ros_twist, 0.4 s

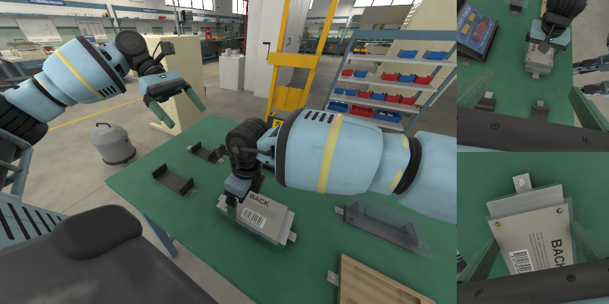R 434 143 892, -1 0 -100, 100 1 -1, 101. L 474 349 1086, -2 -76 -65, -100 1 2, 110. Base. Camera 203 45 1270, 66 41 -63, 53 -85 0

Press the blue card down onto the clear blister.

right_twist: {linear: {x: 0.000, y: 0.001, z: -0.003}, angular: {x: 0.00, y: 0.00, z: 0.02}}
right_gripper: {position: 0.110}
left_twist: {linear: {x: 0.000, y: 0.000, z: 0.000}, angular: {x: 0.00, y: 0.00, z: 0.00}}
left_gripper: {position: 0.110}
cmd_vel: {linear: {x: 0.000, y: 0.000}, angular: {z: 0.000}}
